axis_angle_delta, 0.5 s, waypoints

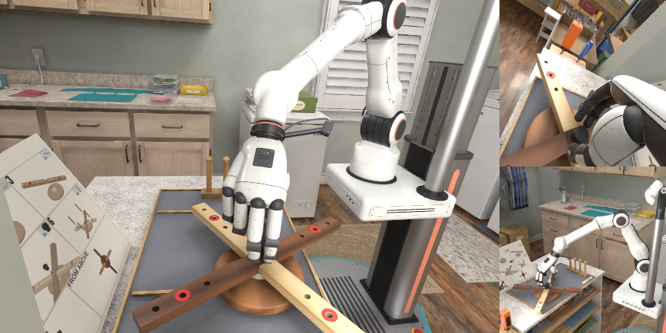R 548 430 100, 1 -1 -100, 33 94 0, 41, tips 21 36 177, 34 98 178, 9 98 178, -14 57 93, -31 56 84. Camera 672 879 448, -17 -91 -39, -98 16 6

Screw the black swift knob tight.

position: 0.1 -0.2 0.0; rotation: 0.00 0.02 1.00 43.0; gripper: 4.1; thumb: 0.0 0.0 0.0; index: 0.0 0.1 0.0; middle: 0.0 0.0 -0.1; ring: 0.0 0.0 0.0; little: 0.1 0.0 0.0
